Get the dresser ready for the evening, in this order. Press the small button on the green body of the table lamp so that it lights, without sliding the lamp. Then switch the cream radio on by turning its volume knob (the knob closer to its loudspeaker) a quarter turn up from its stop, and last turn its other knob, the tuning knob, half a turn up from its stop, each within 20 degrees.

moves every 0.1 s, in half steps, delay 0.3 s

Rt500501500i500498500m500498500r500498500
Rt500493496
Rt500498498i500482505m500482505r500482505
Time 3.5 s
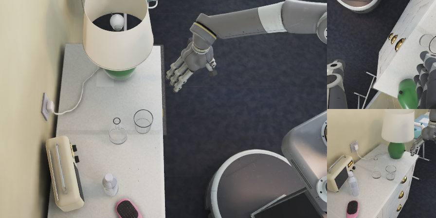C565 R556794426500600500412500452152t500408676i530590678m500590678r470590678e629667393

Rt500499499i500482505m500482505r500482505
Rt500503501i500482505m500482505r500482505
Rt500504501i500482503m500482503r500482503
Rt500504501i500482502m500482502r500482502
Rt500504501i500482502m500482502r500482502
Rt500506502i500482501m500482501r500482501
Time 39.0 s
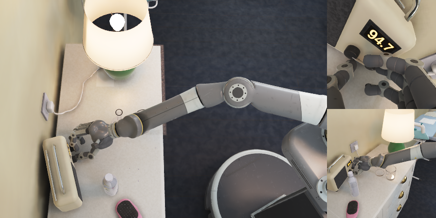C565 R441835366411544488461439569046t500427676i530480643m500496670r470480643e590760389

Rm500506500
Rt500503500m500505499
Rm500503499
Rm500498499
Rt500502500m500496501
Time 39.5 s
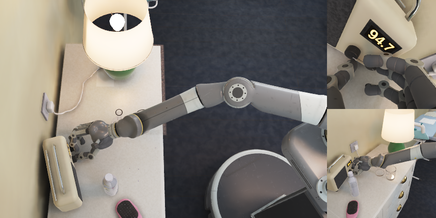C565 R441835366411544488461439569041t500436677i530480643m500500669r470480643e589760389

Rt500503500m500496501
Rm500496501
Rm500495500
R501500503m500494499
Rm500494498
Rt500500499m500495496
Rm500497496
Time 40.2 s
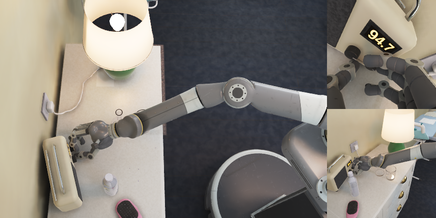C565 R441835366411544488461439569036t500440677i530480643m500499670r470480643e589760389

Rm500500497
Rm500502498
Rm500502498
Rm500501499
R500498500502500501500m500499501
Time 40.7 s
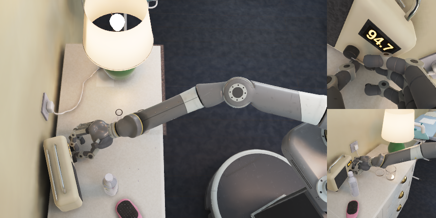C565 R441835366411544488461439569034t500440676i530480643m500497668r470480643e590760389

R501496503505500504500m500498502
R503492503511498506500
R505492504520494509500
R506490500529492514500
R508492494536492518500t500501500
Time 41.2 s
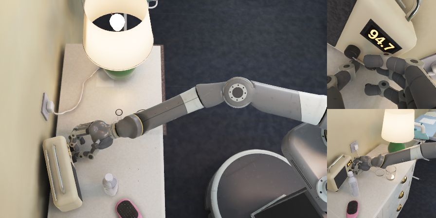C565 R441835366410543489462437567035t500440676i530480643m500499669r470480643e590760390

R508492494542490520500
R507494492547488522500
R506496489551486524500
R505498485552486522500
R505500485554486520500
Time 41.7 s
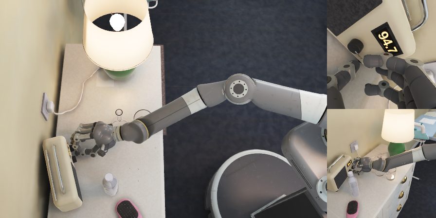C565 R443832366405532494468413539034t500440676i530480643m500498669r470480643e592762393

R507502485557484519500
R507502485556484517500
R504502487554486516500
R504504489552488513500
R502506488549488512500
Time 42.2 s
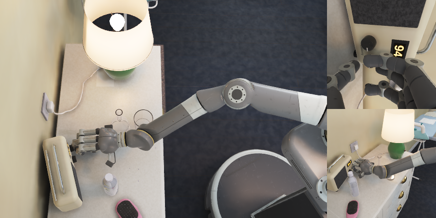C565 R444832362402518493483402491034t500440676i530480643m500498669r470480643e591764390

R501504492546490509500
R499506491540492507500
R494504492532494506500
R492504493522496503500
R492502497512498502500
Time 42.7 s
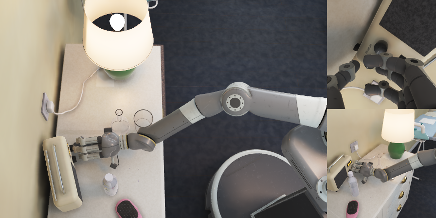C565 R445833358401511487498417444034t500440676i530480643m500498669r470480643e589765385

R496502501
R496504501
hold
hold
hold
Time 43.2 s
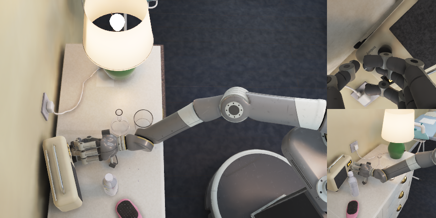C565 R443834357402510486503429430034t500440676i530480643m500498669r470480643e588767379

Rt500515500m500493494
Rt500524500m500487491
Rt500523500m500487491
Rt500521500m500487491
Rt500524498
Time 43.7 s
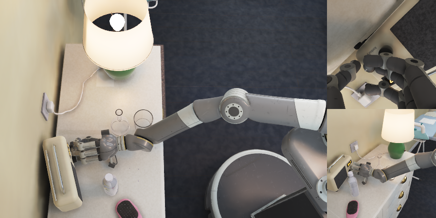C565 R443834357402510486503429430026t500446676i530480643m500496667r470480643e588767379

Rt500525496
Rm500485489
R501496498500500500500t500522496
Rm500483488
hold
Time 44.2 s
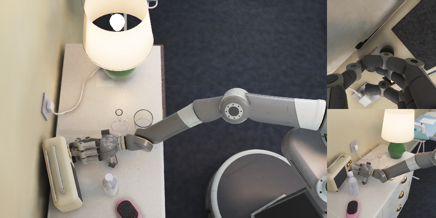C565 R443835357402510486503429430020t500454678i530480643m500497668r470480643e588767380

hold
R499498504488502498500
R497498508476504496500
R497498509466508495500
R497496508460510493500e506508513
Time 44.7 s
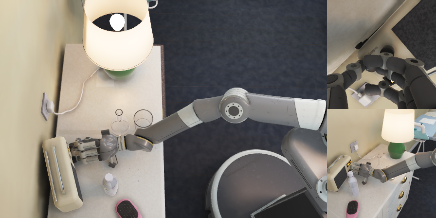C565 R443835357402511486502426433020t500455678i530480643m500498668r470480643e588767380

R497494508454510491500
R497494509451512490500
R497496509449514487500
R496496511448514487500
R496496511446514484500
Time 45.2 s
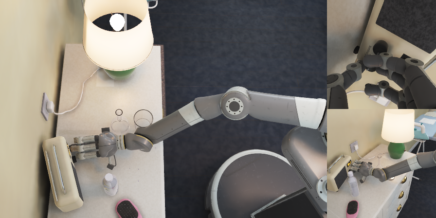C565 R442834359401512489493408462020t500455678i530480643m500498668r470480643e589768383

R494498511444514483500
R494498511445516482500
R494498511448516480500
R494500511449514481500
R494500511454512480500
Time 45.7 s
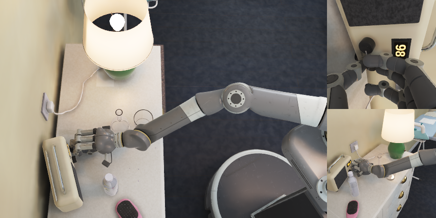C565 R441834362403523494476404513020t500455678i530480643m500498668r470480643e590766387

R494500511458512482500
R495502509461510483500
R496502507467508485500
R496500505473508487500
hold
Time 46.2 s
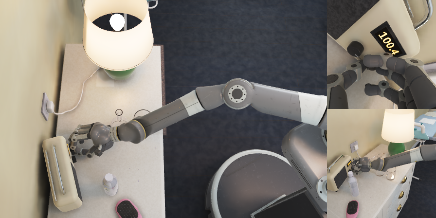C565 R441835365408539491463426556020t500455678i530480643m500498668r470480643e590762388

R497498501496502499500
hold
hold
Rt500493500m500500502
Rt500473498
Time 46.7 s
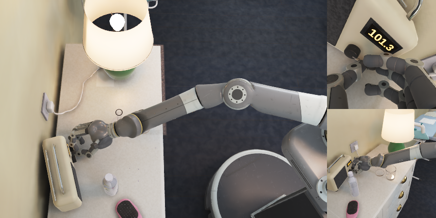C565 R440836366411544487460439568020t500455678i530480643m500498668r470480643e589760388

Rt500470498m500500503
R499500497t500470497m500501503
Rt500491499m500500501
Rt500505500m500500499
Rt500511501m500502498
R501502498t500510501m500503499
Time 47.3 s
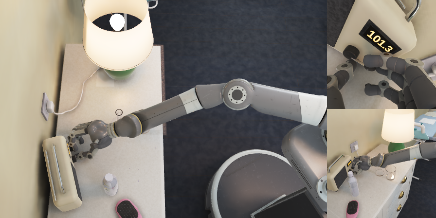C565 R440835366411544488460438568048t500426676i530480643m500498670r470480643e589760387

Rm500503498
Rm500501498
Rm500499500
Rt500503500m500498501
Rt500504499
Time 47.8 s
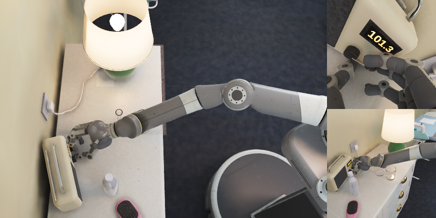C565 R440835366411544488460438568040t500437677i530480643m500500668r470480643e589760387

R503496503
R509494505m500497500
R519492506
R526488504m500499500
R532482498t500501500
R537472489m500501500
R543460485
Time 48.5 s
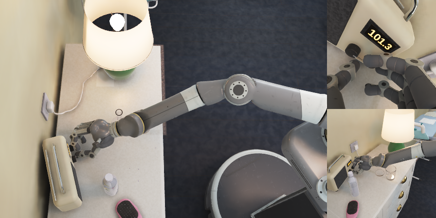C565 R443834367411544488461438568033t500440676i530480643m500497669r470480643e590758391

R545448486
R548440489
R547436491e522430535
R543442498
R535454501
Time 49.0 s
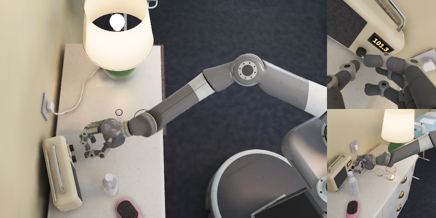C565 R454824364411544488461438568034t500441676i530480643m500498669r470480643e593743401

R525466502
R515480499
R506490500
R502496501
hold
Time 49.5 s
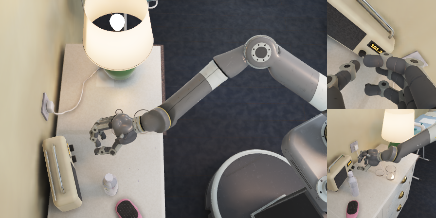C565 R464811363411544488461438568034t500441676i530480643m500498669r470480643e599728409

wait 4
R499498497
hold
R500500500
hold
hold
